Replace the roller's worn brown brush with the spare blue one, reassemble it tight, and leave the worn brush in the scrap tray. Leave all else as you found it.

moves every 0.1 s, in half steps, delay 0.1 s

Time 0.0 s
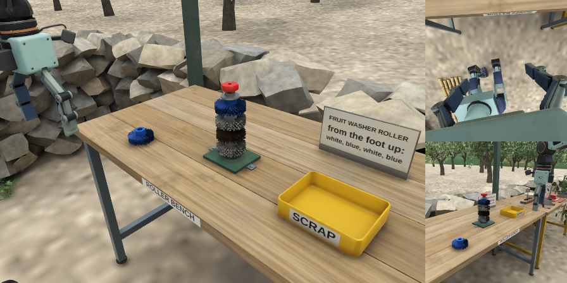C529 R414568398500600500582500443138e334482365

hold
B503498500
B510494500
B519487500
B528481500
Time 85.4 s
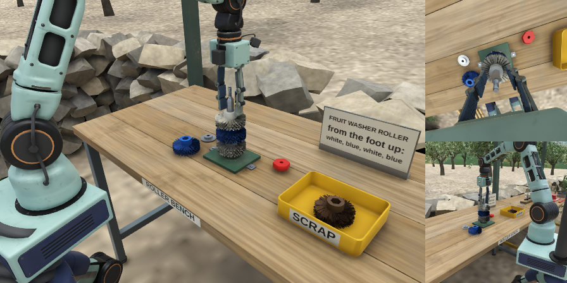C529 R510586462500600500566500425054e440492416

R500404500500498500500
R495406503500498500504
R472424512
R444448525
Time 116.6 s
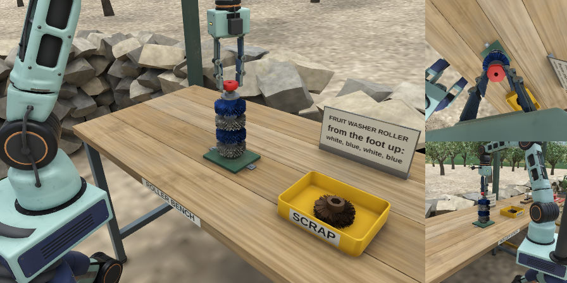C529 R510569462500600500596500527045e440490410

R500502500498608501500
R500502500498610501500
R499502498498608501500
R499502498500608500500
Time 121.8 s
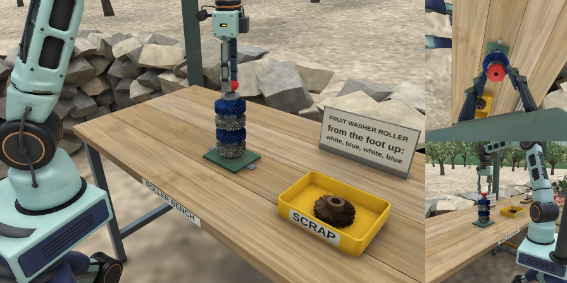C529 R510569462500600500521500598057e442491407

R500500500500444500500
R500500500500496500500
R500500500500550500500
R500500500500588500500
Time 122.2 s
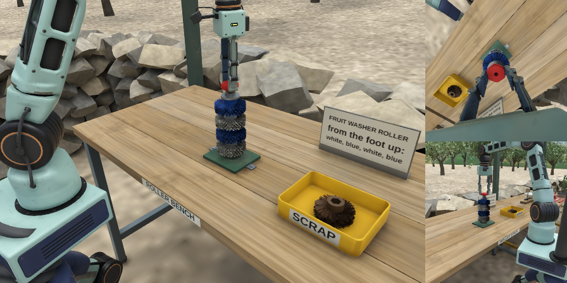C529 R510569462500600500478500598046e443491406

R500502500500606500500
R500502500500608500500
R500502500500610500500
R500502500500610500500
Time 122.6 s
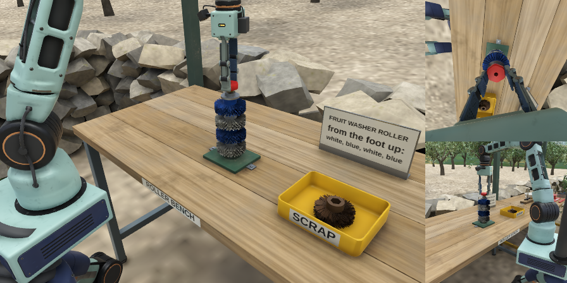C529 R510569462500600500548500588046e441490408

R500502500498610501500
R500502500498608501500e498500504
R500502500498608501500
R500502500498608501500
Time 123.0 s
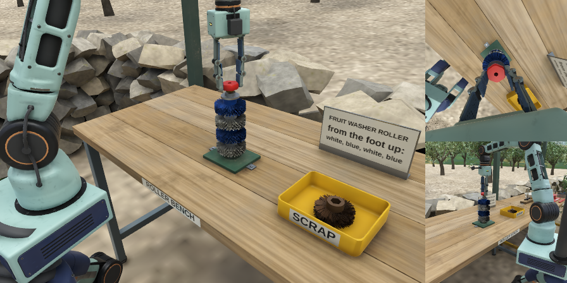C529 R510569462500600500597500525046e440490410

R500502500498610501500
R500502500500610500500
R500502500500608500500
R500502500500608503500
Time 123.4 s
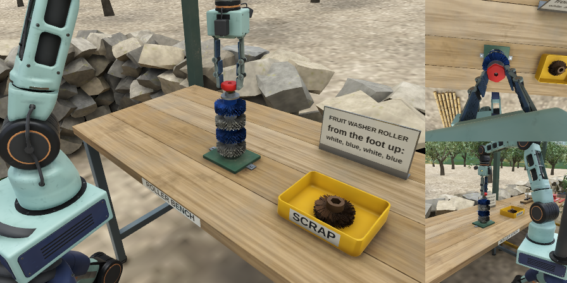C529 R510569462501600500584500446046e438490412

R500502500501608502500
R500502500500608500500
R500502500500610500500
R500502500500608500500
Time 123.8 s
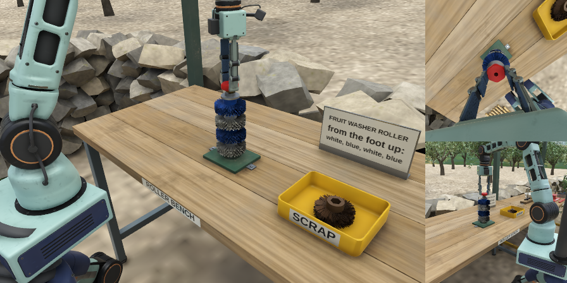C529 R510569462500600500519500402046e437490414

R500502500500610500500
R500502500500610500500
R500502500500608500500
R500502500500608500500
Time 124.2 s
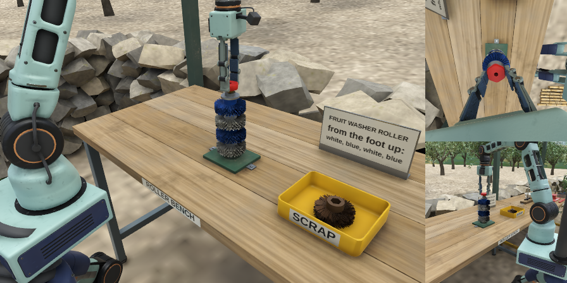C529 R510569462500600500442500419046e435490416

R500502500498608501500
R500502500498608501500
R500502500498610501500
R500502500500608503500
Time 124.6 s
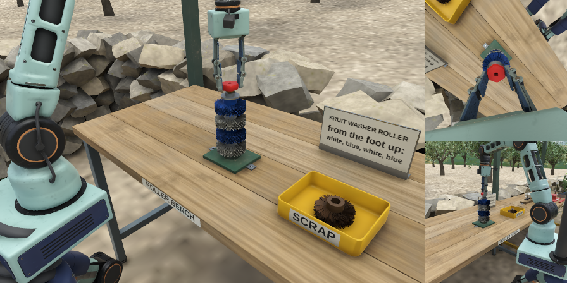C529 R510569462500600500401500487046e434490419

R500502500501610502500e499502506
R500502500501600502500
R500502500501564502500
hold
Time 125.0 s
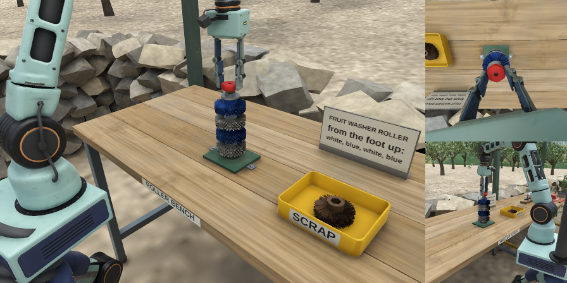C529 R510569462501600500420501560046e433490420

R500502500501504502500
hold
hold
R500502500501494502511
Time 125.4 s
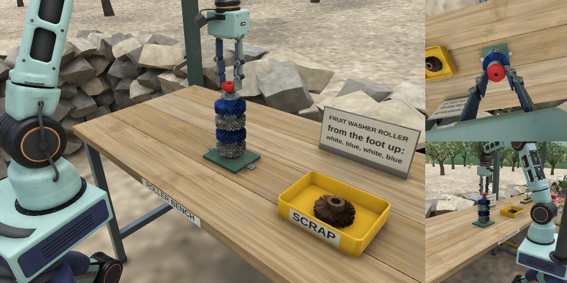C529 R510569462501600500427501569046e433490421

R500502500501482502500
R500502500501444502500
R500500500500408500500
R502498499500392500500
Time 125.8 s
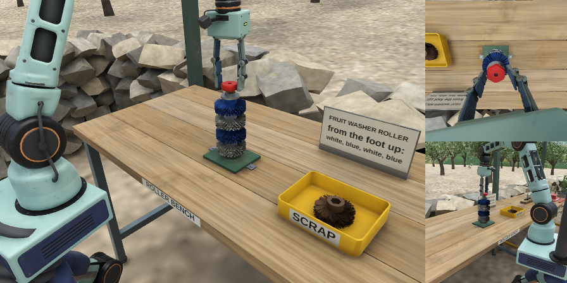C529 R510570462500600500411500545057e433490420

R500498500500390500500
R500500500500388500500
R500500500501390502500
R501500502501388502500
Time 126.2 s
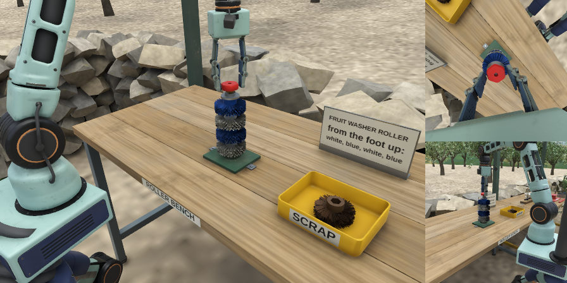C529 R510570462500600500406500465057e434490418

R500500500502388499500
R500500500502388499500
R500500500500390500500
R500500500500390500500
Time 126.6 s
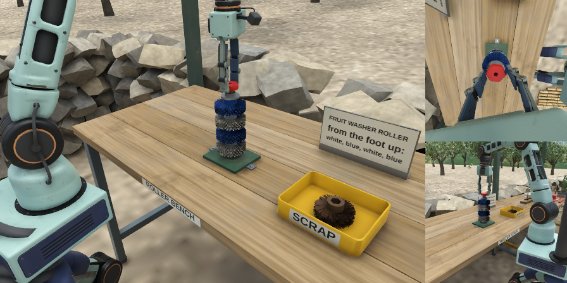C529 R510570462500600500463500407057e436490416

R500500500500390500500
R500500500500388500500
R500500500500388500500
R500500500500390500500
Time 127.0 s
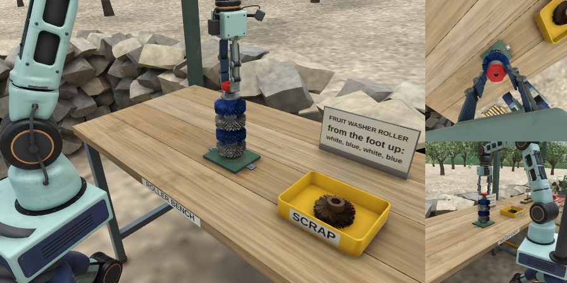C529 R510570462500600500544500410057e437490414

R500500500501388502500e511500485
R500500500501390502500
R502500499502388499500
R500500500502388499500
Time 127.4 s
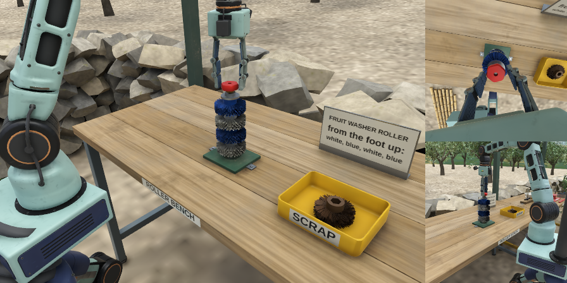C529 R510570462500600500596500471057e439490412

R500500500500388500500
R500500500500388500500
R500500500500390500500
R500500500500390500500
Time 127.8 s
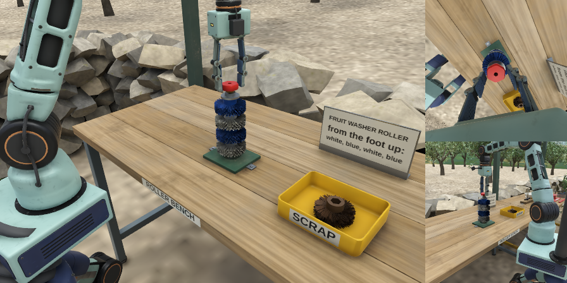C529 R510570462500600500585500552057e441490410

R498500501502388499500
R500500500502390499500
R500500500500388500500
R500502500500388500500e516506484
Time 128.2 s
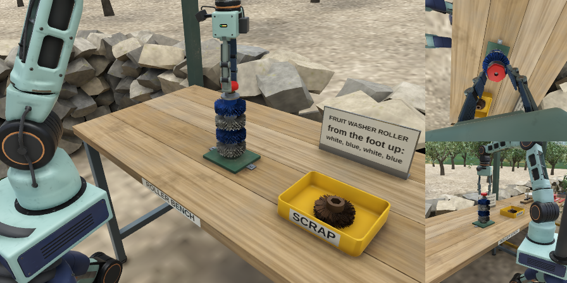C529 R510569462500600500520500598057e442490407

R500500500500396500477
R499498498500440500500
R500500500500496500500
R500500500500552500500
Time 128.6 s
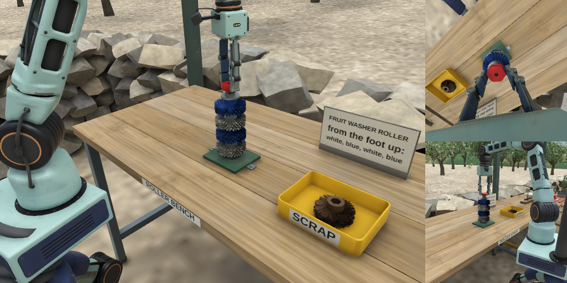C529 R510570462500600500463500593046e444491405

R502500499500592500500
R500500500500608500500
R502500499500612500500
R502500499500612500500
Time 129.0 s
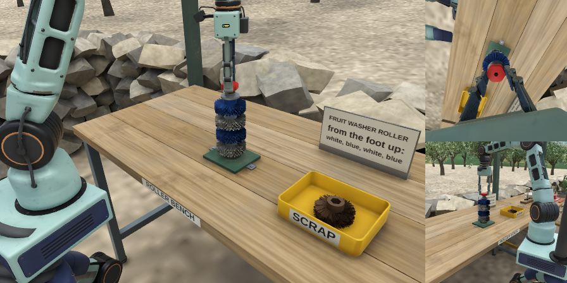C529 R510570462500600500528500596045e443491407

R502500499500612500500
R502500499500610500500
R502502499498612501500
R502502499498612501500
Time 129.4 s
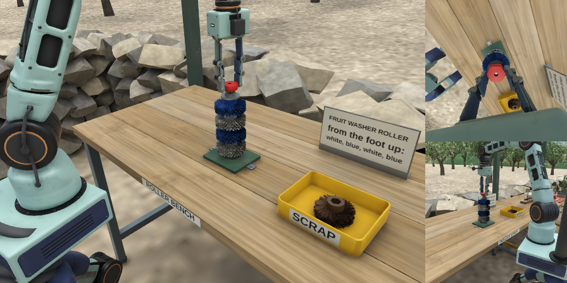C529 R510570462500600500590500544045e440490409

R502502499498612501500
R500502500498610501500
R500502500498612501500
R500502500500612503500
